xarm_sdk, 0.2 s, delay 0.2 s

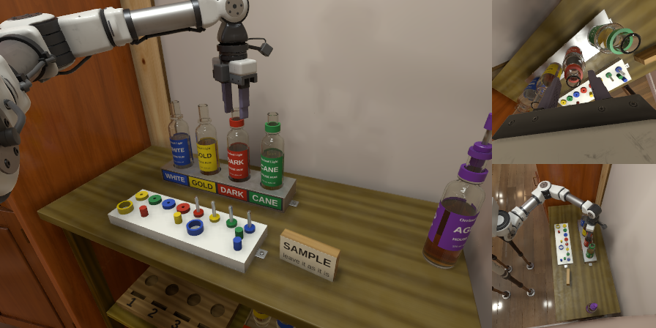R 766 6 238, 0 0 -100, -42 -91 -1, 52. Base. Camera 176 -319 457, 78 40 -48, 44 -90 -4
arm.set_servo_cartesian([766.5, 6.3, 237.9, -179.7, -0.1, -25.0])
arm.set_gripper_position(401)
base.move(0.0, 0.0, 0.0)

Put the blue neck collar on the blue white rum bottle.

arm.set_servo_cartesian([703.9, 7.3, 247.5, -179.6, -0.1, -20.6])
base.move(-0.1, -0.1, 0.0)
